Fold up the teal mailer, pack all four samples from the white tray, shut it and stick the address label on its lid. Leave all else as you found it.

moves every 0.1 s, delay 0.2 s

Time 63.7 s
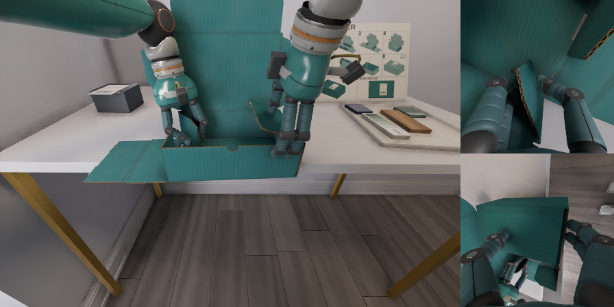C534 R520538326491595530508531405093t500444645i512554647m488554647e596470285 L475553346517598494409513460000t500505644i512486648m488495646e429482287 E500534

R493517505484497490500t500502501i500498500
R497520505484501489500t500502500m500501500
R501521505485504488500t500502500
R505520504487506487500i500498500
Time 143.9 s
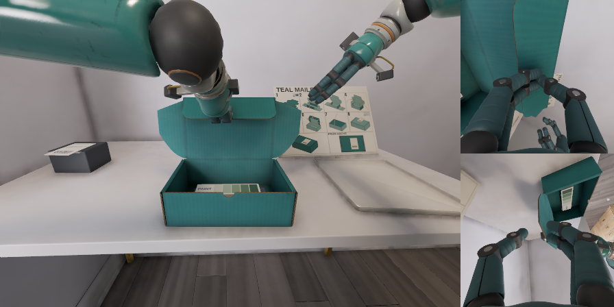C520 R552504367436576513472492404029t500476646i512523647m488523646e590469286 L496508356511535593499406535000t500507644i512500643m488499645e417478284 E500520

L499503502
hold
L491496496t500502501i500492503m500497501
L480487488497499500500t500510502i500484504m500488502
L473480484495499500500t500517501i500478503m500482501
L471479482495500499500t500516501i500480502m500482501
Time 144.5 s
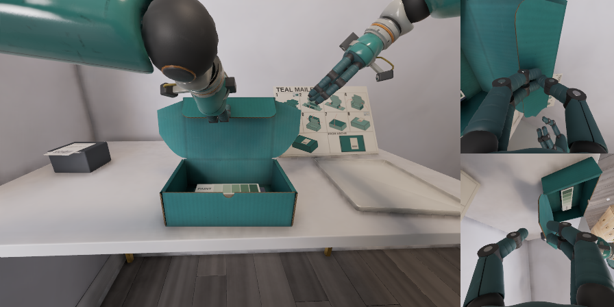C520 R552505367436576513472492404029t500476646i512523647m488523646e590469286 L493507354511536593499407536000t500508644i512497644m488497646e416477283 E500520

L470484485492500495500i500484500
L470491490488500491500t500504500i500489500m500493500
L471495494487501489500
L473497496487501488500
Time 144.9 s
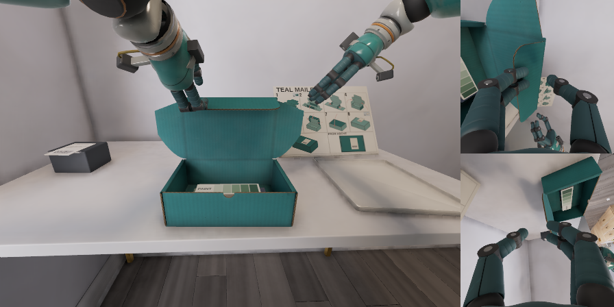C520 R552504367436576513472492404029t500476646i512523647m488523646e590469286 L481499347513544589494411545030t500525645i512477646m488479647e403470278 E500520

L475499497486501488500
L476499497487501487500t500499500i500500501
L475499497487501487500i500504500
L474499497487501488500i500505500
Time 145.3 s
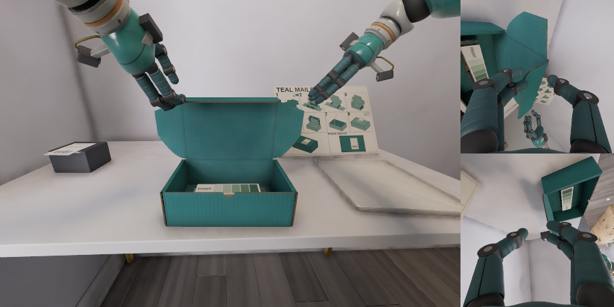C520 R552504367436576513472492404029t500476646i512523647m488523646e590469286 L470498344524557578480424562033t500525645i512472646m488478646e389465268 E500520

L475498498487502488500
L475499500486502489500
L476499505485504490500
L476499512485507492500
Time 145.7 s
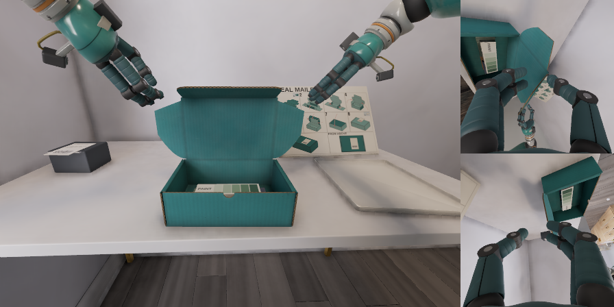C520 R552504367436576513472492404029t500476646i512523647m488523646e590469286 L459498343537566566468442575030t500524645i512476647m488477646e380461258 E500520

L477499516486509493500
L479500518486510494500
L482502519486509494500
L484504521485506494500
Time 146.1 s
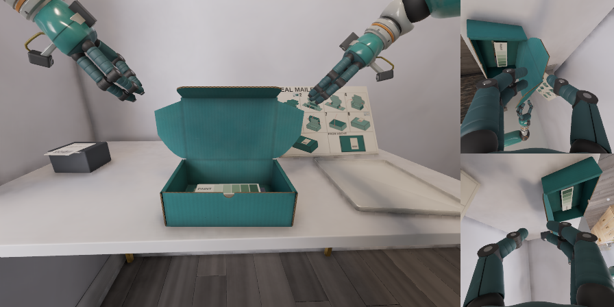C520 R552504367436576513472492404029t500476646i512523647m488523646e590469286 L449497347551572546471464589030t500524645i512477647m488477646e378461256 E500520

L490506523484501494500
L496509525484496495500
L499511524485494497500
L500510523487493497500
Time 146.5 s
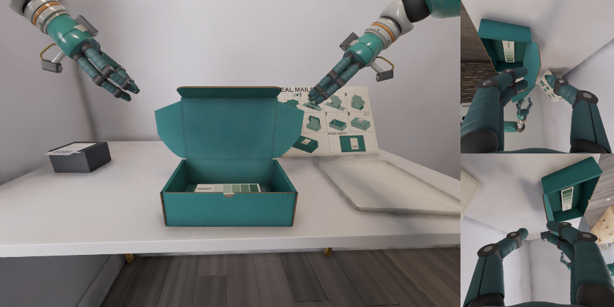C520 R552504367436576513472492404029t500476646i512523647m488523646e590469286 L444499356561575525475488596030t500524645i512477647m488477646e388466267 E500520

L500508518489494498500
L500505509494496499500
hold
L498500501
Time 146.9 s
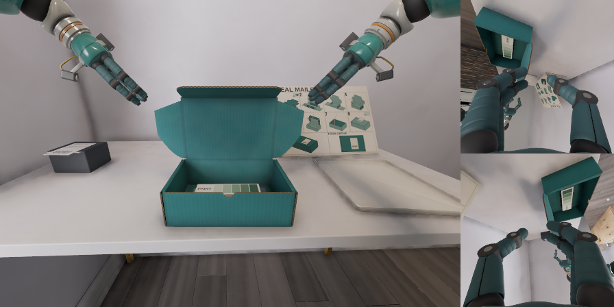C520 R552505367436576513472492404029t500476646i512523647m488523646e590469286 L444503364563576516467508594030t500524645i512477647m488477646e406467279 E500520

hold
hold
R496508495505495500500t500505500i500495500m500496500 L507508496505505500500t500496500i500505500m500505500
R490515489510491501500 L514515492509510500500e483509492
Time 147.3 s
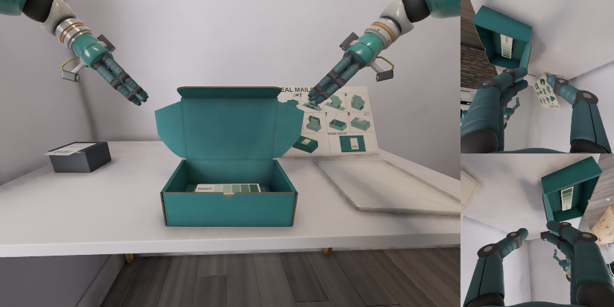C520 R552504367436576513472492404029t500476646i512523647m488523646e590469286 L444503365563576517466508594030t500524645i512477647m488477646e407466280 E500520

R485521490508492501500t500506500i500495500m500496500 L519520493508510500500t500496500i500505500
R481522496504493500500t500505500i500495500m500496500 L522521496504508500500t500496500i500505500m500505500
R478524500502494500500t500505500i500495500m500496500 L522525499501506500500t500496500i500505500m500505500
R479524501501495500500t500505500i500495500m500496500 L520525502501505500500t500496500i500505500m500505500
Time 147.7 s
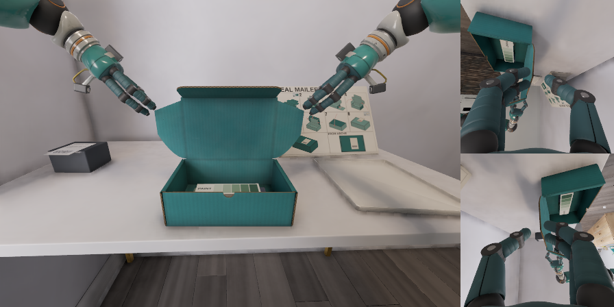C520 R546511364434574514482502402020t500482646i512518647m488519646e596476283 L450509362565574516478498598021t500520645i512481647m488482646e403470278 E500520

R488515501t500505500i500495500m500496500 L513515501t500496500i500505500m500505500
Rt500505500i500495500m500496500 L505504500500501500500t500496500i500505500m500505500
Rt500505500i500495500m500496500 Lt500496500i500505500m500505500
Rt500505500i500495500m500495500 Lt500496500i500505500m500505500
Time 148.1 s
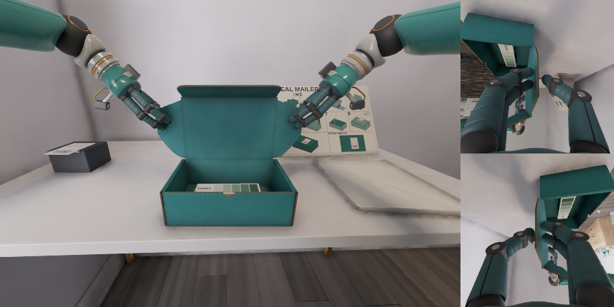C520 R540519363433574510488503401009t500488646i512512647m488514646e591480284 L457517362566574513484497599011t500515645i512487647m488487647e408475280 E500520

Rt500505500i500495500m500495500 L499501500t500496500i500505500m500501500
R499501499499501500500t500500499i500498500m500495500 L500501499500499500500t500496501i500505500
R499501496499508500500t500502499i500498499m500499500e518502491 L501501496500492500500t500496501i500504500
R498501493500515500500t500513493i500490495m500492496e532504483 L501500493500485500500t500495498i500504498m500505498
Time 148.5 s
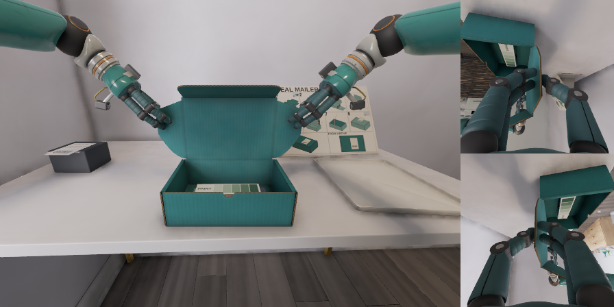C520 R540519363433574511488503401000t500492646i512508647m488510647e591480284 L457517362566574513484497599002t500511645i512492647m488490647e408475281 E500520

R498500490500518500500t500525486i500483491m500484492 L502500489499482499500t500484491i500512494m500514494
R498500490499519501500t500531479i500477487m500477487 L503500489499481499500t500474483i500520489m500523489
R497500491500519501500t500530480i500478488 L504500490500481499500t500472481i500521488m500524488e476489484
R496500491500519501500t500529481 L505500490500482499500i500522488m500524488e481485486
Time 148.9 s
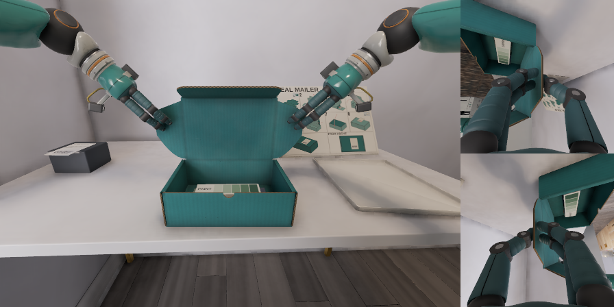C520 R539519360437574524467503406000t500493645i512506646m488509646e602482279 L458518359562574527463498593000t500509645i512495646m488491646e397475274 E500520

R494500490500518501500m500477488 L506500490500482499500t500472482i500521488
R493500491500518501500 L507500490500481499500
R492500491500519501500 L508500490501481499500
R491500492500519501500 L509500491501482499500
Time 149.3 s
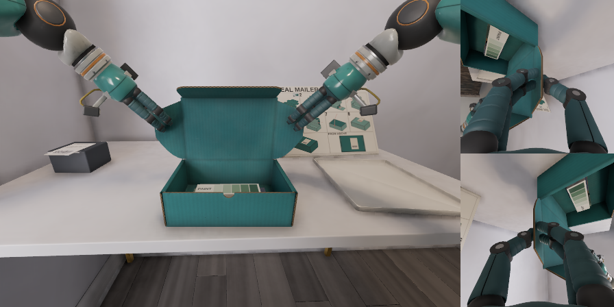C520 R538519356446573541442503419000t500493645i512506646m488509646e611481272 L459518356552574543438498579000t500508645i512496646m488493646e389469268 E500520

R491501493501519501500 L510500492501482499500
R491501494501519501500 L511500493501482499500
R491502494502519501500 L511501494502482499500
R490502495502519501500 L511501495502482499500
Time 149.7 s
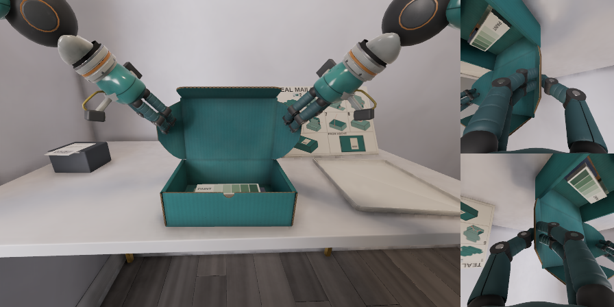C520 R535519353458572555422502438000t500493645i512506646m488508646e614478270 L462518352539572557419498559000t500508645i512495646m488494646e387463266 E500520

R490502495502519501500 L511501495502481499500i500522488m500520489
R490503495502519501500 L511502496502481499500
R490503496503518501500 L511502496503482499500
R490503496503518501500 L511502496504482499500
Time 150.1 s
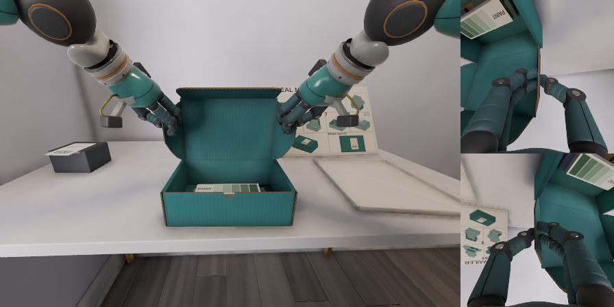C520 R532520350474570567407502462000t500493645i512506646m488508646e611481272 L466518350523570567406498534000t500508645i512495646m488494646e390465269 E500520

R490504496504519502500 L511502496505482499500
R490505496505519502500 L511503496505482498500
R491506496505518501500 L510504496506482498500
R491507495506517501500 L510505495507483499500e525512513
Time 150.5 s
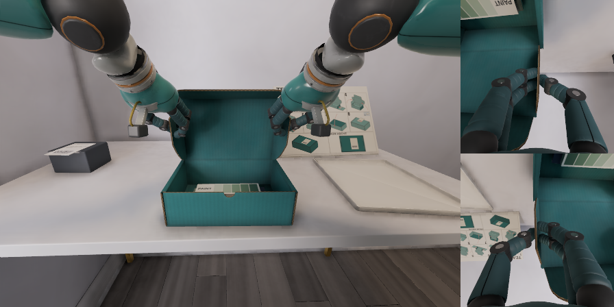C520 R528520348491565575401500489000t500493645i512506646m488508646e604486277 L469519348505566575400500507000t500508645i512495646m488495646e396470274 E500520

R494510493511513501500 L507509492511488499500
R497514490516508501500 L505512489516493499500
R499517488518504500500 L503515487518496500500
R499518488518502499500 L502517488519498501500
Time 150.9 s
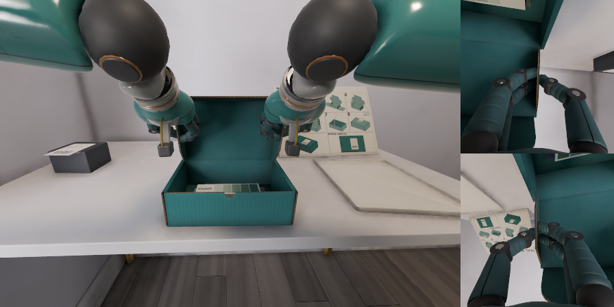C520 R526523345506554584401496509000t500493645i512506646m488508646e595493279 L472522344491555583401504487000t500508645i512495646m488494646e405476279 E500520

R501519490518499498500 L500518489519501502500
R502520492518497497500 L499518490518503503500
R503519492519497496500 L498518491518504503500e502522495
R503518492517497496500 L498518492517504503500e503520496
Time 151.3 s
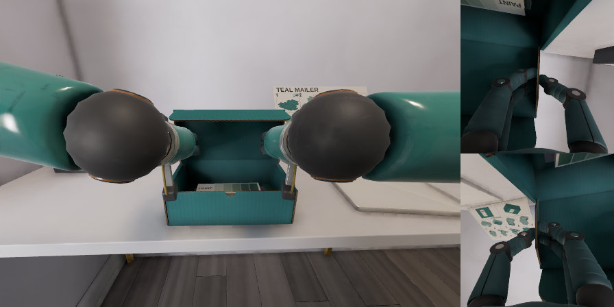C520 R525529340506530595401493508000t500493645i512506646m488507646e595504275 L472528339490530595401506487000t500508645i512495646m488495646e406488278 E500520

R502512496511498497500 L499511495511502503500
hold
L500501500
R500501500
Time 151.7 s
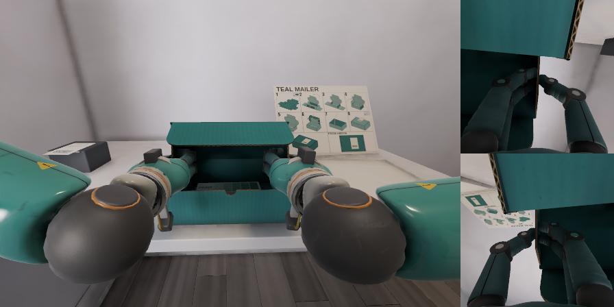C520 R526534337502510599400495503000t500493645i512507646m488507646e597510270 L472532336494511599400505493000t500508645i512495646m488494646e407495276 E500520

hold
Rt500522487i500483491m500484491
Rt500508497i500494498m500494498
Rt500499500i500501500m500501500
Rt500498500i500502500m500502500
Rt500497500i500503500m500503500
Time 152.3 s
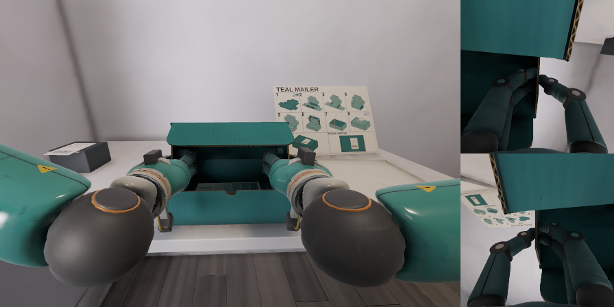C520 R526534337503510599400495503000t500492645i512507646m488508646e597510270 L472533336494511599400505493000t500508645i512495646m488494646e407495276 E500520

Rt500497499i500504500m500504500
Rt500487499i500512500m500512500
Rt500477499i500520500m500520500
Rt500471499i500526500m500526501
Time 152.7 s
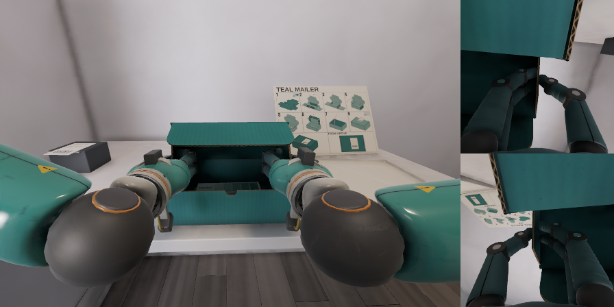C520 R526534337503510599400495503007t500487646i512511646m488512646e597511270 L472533336493511599400505493000t500508645i512495646m488494646e407495276 E500520

Rt500475500i500526500m500525500 L500500501500500500500
Rt500486500m500517500
hold
hold
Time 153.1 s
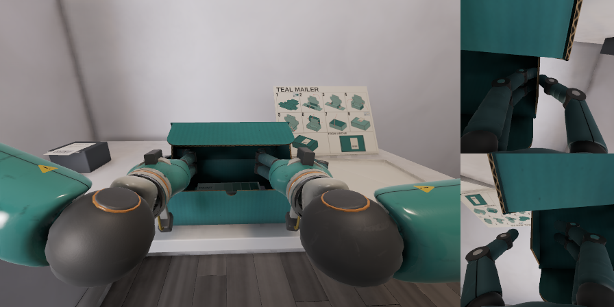C520 R526534337503510599400495503064t500458645i512538647m488538647e596511270 L472533336493511599400505493000t500508645i512495646m488494646e407495276 E500520

Ri500501500
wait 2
R500500497
R500499483500499500500
R500498469e507503493
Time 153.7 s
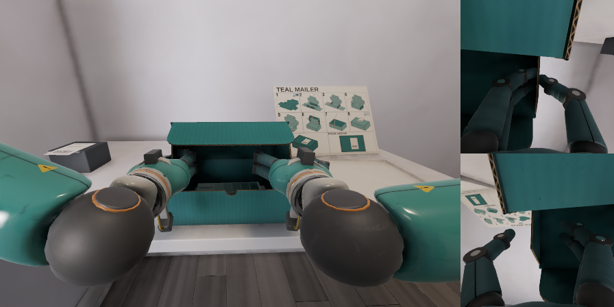C520 R526534337503510599400495503072t500455645i512544646m488544646e597511270 L472532336493511599400505493000t500508645i512495646m488494646e407495276 E500520

R500497463499497499500e509501492
R501495466498494499500e514498492
R503496476496489499500e523488492
R505496487494485499500 Lt500472481i500523487m500519490
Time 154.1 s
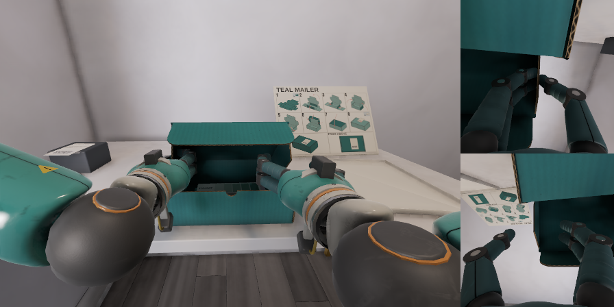C520 R526533323499511599400496499072t500455645i512544646m488544646e599512268 L472533336493511599400505493000t500508645i512495646m488494646e407495275 E500520

R505495492493483498500
R505496493492483498500
R505495493492482498500
R505495492492482499500
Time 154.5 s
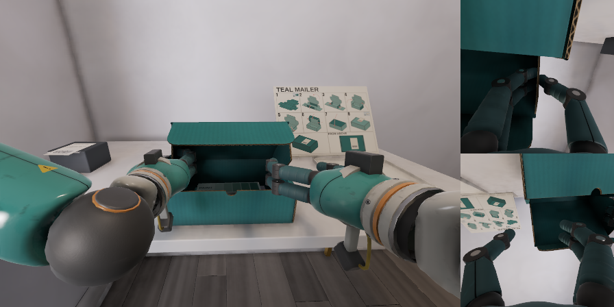C520 R528531317477521595403497478072t500455645i512544646m488544646e612503264 L472532336493511599400505493000t500508644i512495646m488494646e407495275 E500520

R505495492492483499500
R504495493492483498500e520458486
R502490496489487499500
R500485498485492499500
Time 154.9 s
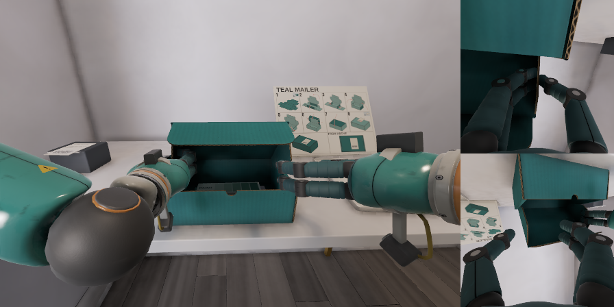C520 R529529313455532583411495454072t500455645i512544646m488544646e624486258 L472533336493511599400505493000t500508644i512495646m488494646e407495276 E500520

R497480499482497500500
R495477501481501500500
R494477502481502499500
R494478502480503499500
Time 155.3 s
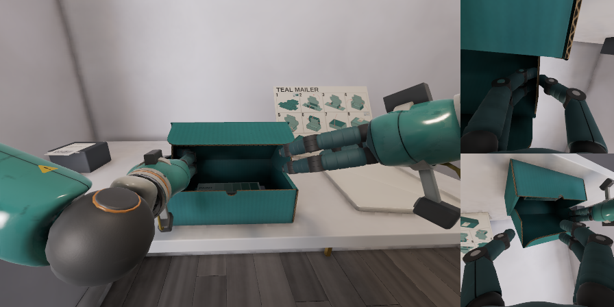C520 R529523312448550569416485448072t500455645i512544646m488544646e628468256 L472533336493511599400505493000t500508644i512495646m488494646e407495275 E500520

R494478502480504500500
R493480501481505501500
R492484502484509502500e485475509
R490488503486513503500
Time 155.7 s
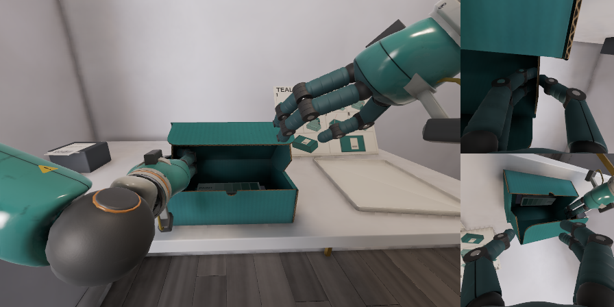C520 R527513312452568555413473458072t500455645i512544646m488544646e623451259 L472533336493511599400505493000t500508644i512495646m488494646e407495275 E500520

R490491505488515504500
R489492505490516504500
R490493505490516504500
R489493505490516504500
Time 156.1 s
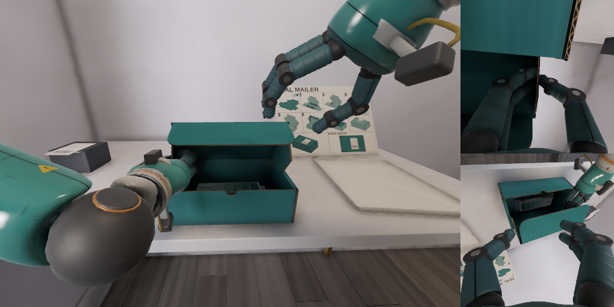C520 R523509314459577549409462482072t500455645i512544646m488544646e616443264 L472533336493511599400505493000t500508644i512495646m488494646e407495276 E500520

R489493505490516504500
R489493506491516504500
R490493506491516504500
R490493505490515504500
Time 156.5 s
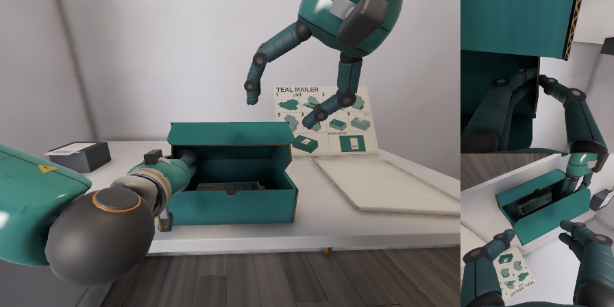C520 R518505316466582546410457511072t500455645i512544646m488544646e609441269 L472533336493511599400505493000t500508644i512495646m488494646e407495276 E500520

R490493505490515504500e483491508
R490494505491516504500
R490496506492516505500
R491498507493516506500
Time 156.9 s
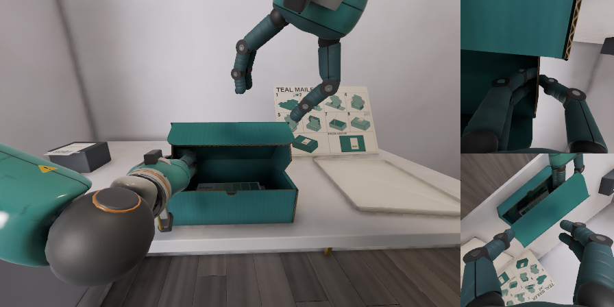C520 R514503318472587541419456538072t500455645i512544646m488544646e602438274 L472533336493511599400505493000t500508644i512495646m488494646e407495275 E500520

R493500507494517507500
R493500507494517507500
R492501507494517507500
R491501507495516507500
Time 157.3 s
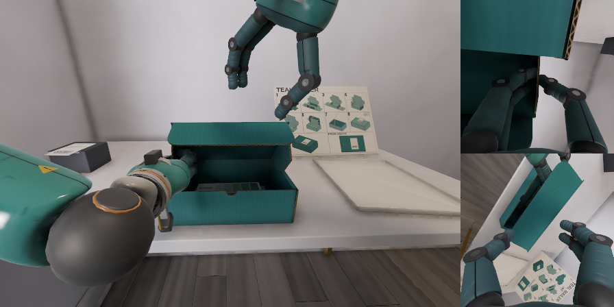C520 R510502321475589538435455562072t500455645i512544646m488544646e596438277 L472533336493511599400505493000t500508644i512495646m488494646e407495275 E500520

R492500507495516507500
R493500507495517508500
R493501507495517508500
R492501507495517507500e490499504
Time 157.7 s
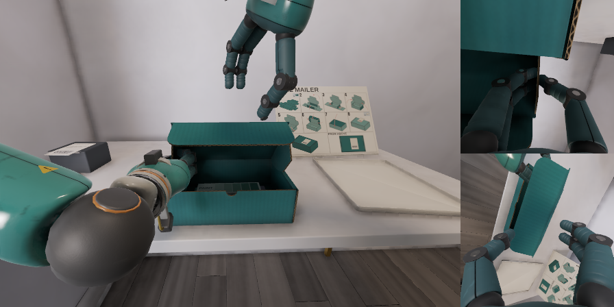C520 R506502324475589537458455579072t500455645i512544646m488544646e592439279 L472533336493511599400505493000t500508644i512495646m488494646e407495275 E500520

R492500507494517507500
R493501507494516507500 L500501500
R494505509490512505500
R495508510486508503500
